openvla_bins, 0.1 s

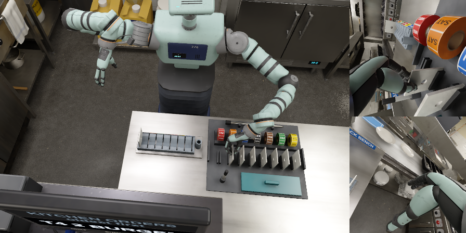R -259 -163 1115, 0 50 87, -45 77 -44, 81, tips 13 -10 103, 18 89 104, 3 90 105. L 254 156 1252, -5 88 48, 100 8 -4, 1, tips 13 -32 105, 20 -46 107, 5 -46 105. Base. Camera 1249, 0 -50 -87

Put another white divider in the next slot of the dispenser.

128 128 128 128 128 128 255 128 128 128 128 128 128 128 128 128 128 127 127 128 128 128 0 128 127 127 128 128 127 128 128 128 128 128 128
